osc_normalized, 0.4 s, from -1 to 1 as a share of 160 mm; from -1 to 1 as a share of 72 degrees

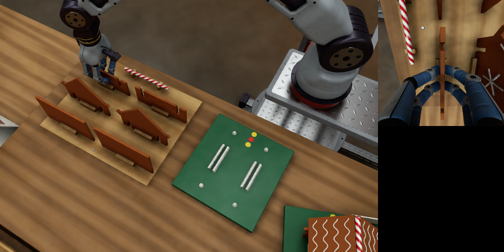R 590 -576 50, 0 1 -100, 100 1 0, 1, tips 18 -6 147, 18 11 147, -18 10 146, -18 -7 146. Base. Camera 1021 -18 878, -42 -26 -87, -50 87 -1

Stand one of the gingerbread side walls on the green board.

[0.002, 0.002, 0.231, 0.000, 0.000, 0.000, 0.99, 0.000, 0.000, 0.000, 0.000, 0.000, 0.000, 0.000, 0.000, 0.000, 0.000, 0.000, 0.000, 0.000, 0.000, 0.000]
